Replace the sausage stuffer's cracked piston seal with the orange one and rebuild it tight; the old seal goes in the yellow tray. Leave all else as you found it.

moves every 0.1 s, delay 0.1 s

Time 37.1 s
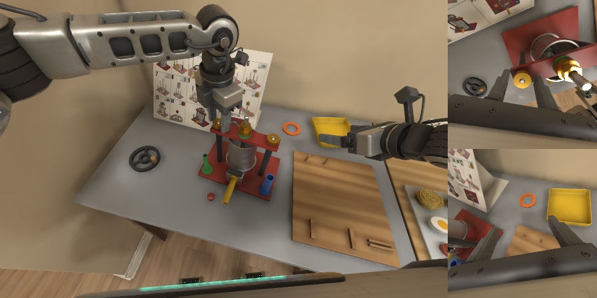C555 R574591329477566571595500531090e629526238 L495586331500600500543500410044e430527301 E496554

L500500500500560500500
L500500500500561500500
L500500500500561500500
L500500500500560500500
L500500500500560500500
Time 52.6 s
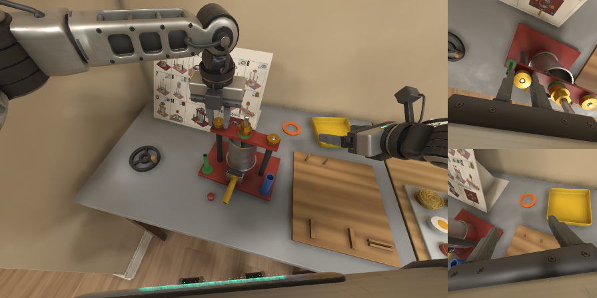C555 R574590329477566571595500531090e629526238 L495586330500600500600500491028e430526301 E496554

L500501501500439500500
L500501501500439499500
L500501501500439499500
L500501501500439500500
L500501501501444500500
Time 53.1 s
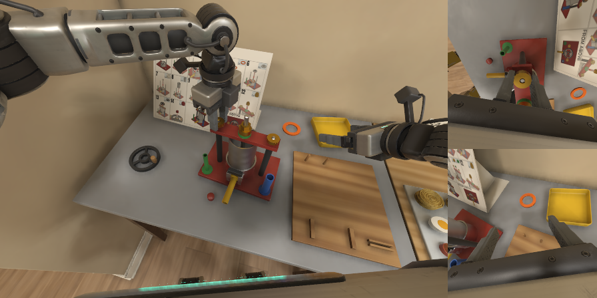C555 R574590329476566571595500531090e629526238 L495586330500600500551500586028e430526301 E496554

L500501501501464500500
hold
hold
hold
L500501500500500500516
hold
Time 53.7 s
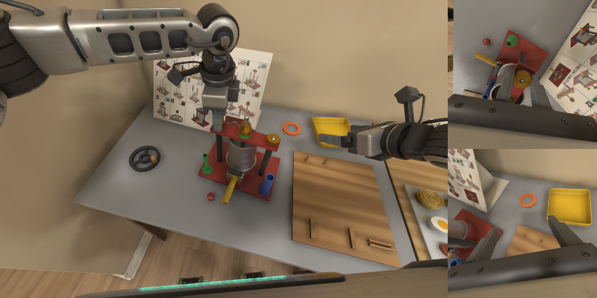C555 R574590329476566571595500531090e629526238 L495586330500600500511500599028e430526301 E496554

hold
hold
L500500500500514500500
L500500501500537500500
L500500501500554500500
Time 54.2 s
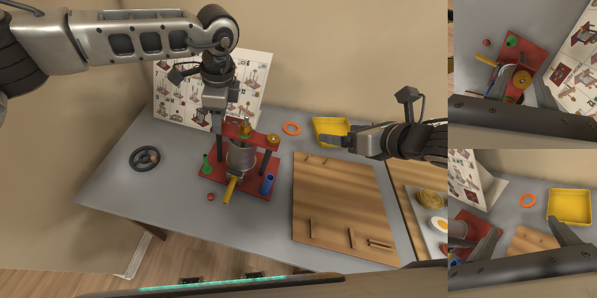C555 R574590329476566571595500531090e629526238 L495586330500600500518500598044e430526301 E496554

L500500500500560500500
L500500499500560500500
L500500500500560500500
L500500500500561500500
L500500500500561500500
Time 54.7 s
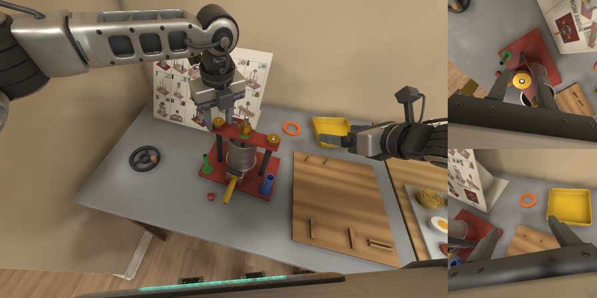C555 R574590329477566571595500531090e629526238 L495586330500600500598500522044e430527301 E496554

L500500500500560500500
L500500500500560500500
L500500500500560500500
L500500500500561500500
L500500500500561500500
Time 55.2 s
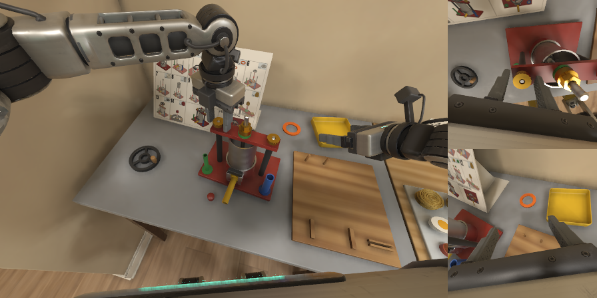C555 R574590329477566571595500531090e629526238 L495586330500600500571500429044e429527301 E496554

L500500500500560500500
L500500500500560500500
L500500500500561500500
L500500500500561500500
L500500500500560500500
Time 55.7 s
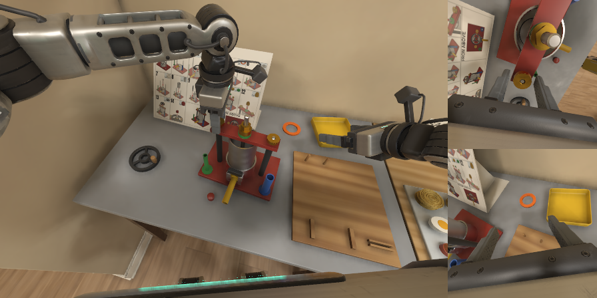C555 R574590329477566571595500531090e629526238 L495586330500600500467500406044e429528301 E496554

L500500500500560501500
L500500500500561501500
L500500500500561500500
L500500500500560500500
L500500500500560500500
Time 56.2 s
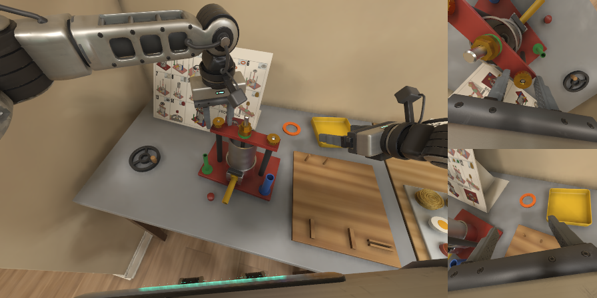C555 R574590329476566571595500531090e629526238 L495586330500600500401500488044e429528301 E496554

L500500500500560501500
L500500500500547501460
L500500500500524500460
L500500500500507500467
hold
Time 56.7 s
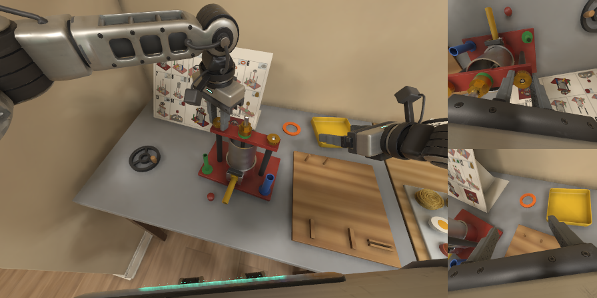C555 R574590329476566571595500531090e629526238 L495586330500600500427500569029e429528301 E496554

L500500500500486500500
L500500500500462500500
L500500500500446500500e501497500
L500500500500441499500
L500500500500439499500
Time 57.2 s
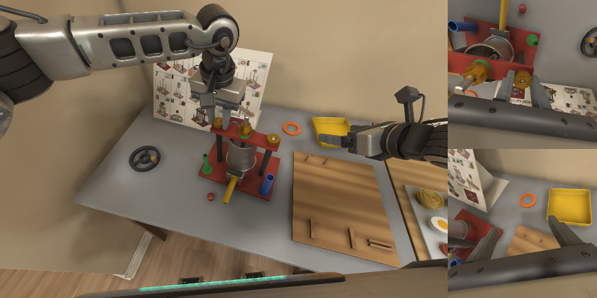C555 R574590329477566571595500531090e629526238 L495586331500600500404500529029e430528301 E496554

L500500500500439499500
L501500500500440499500
L501500500500440499500
L501501500501439499500
L501501500501439499500
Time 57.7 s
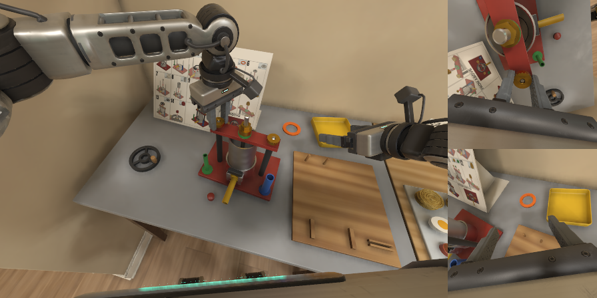C555 R574590329477566571595500531090e629526238 L495586330500600500440499420029e430527301 E496554

L501501500501439499500
L501501500501440499500
L501501500501440499500e500496500
L501501500501439500500
L501501501501439500500
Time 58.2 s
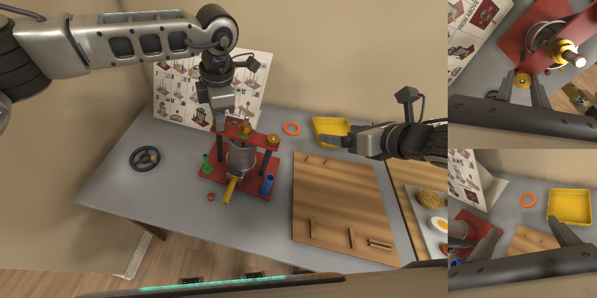C555 R574590329477566571595500531090e629526238 L495586330500600500546500411029e430526301 E496554

L501501501501440500500
L501501501501440500500
L501501501501439500500
L500501501501439500500
L500501501501440500500
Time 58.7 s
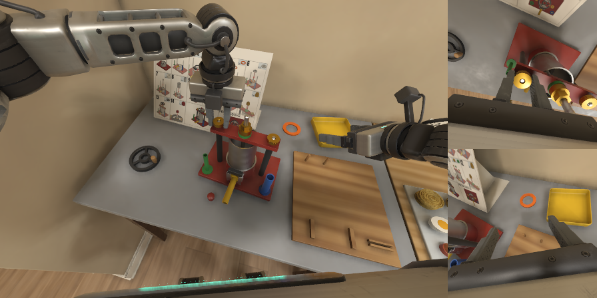C555 R574590329477566571595500531090e629526238 L495586330500600500600500491029e430526301 E496554

L500501501501440500500
L500501501500439500500
L500501500500439500500
L500501500500439500500
L500501500500453500500
